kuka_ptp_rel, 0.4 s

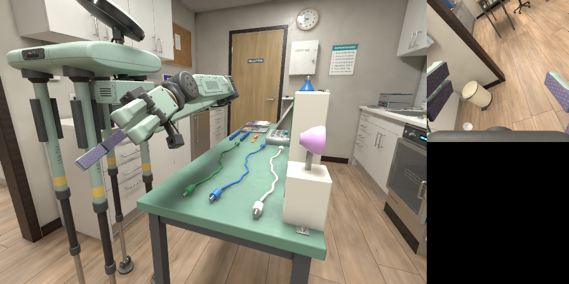R joints -31 111 78 122 -92 -18 8, 561 -451 1075, 7 -95 -31, -86 10 -51, 120. Torso joints 589. Base. Camera 796 -627 1154, -37 89 -26, 93 38 0

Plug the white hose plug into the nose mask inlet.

PTP_REL {A1 -2.12, A2 -2.36, A3 -3.44, A4 -4.24, A5 -10.85, A6 -23.94, A7 2.56}
SET_torso({t1 -0.9})
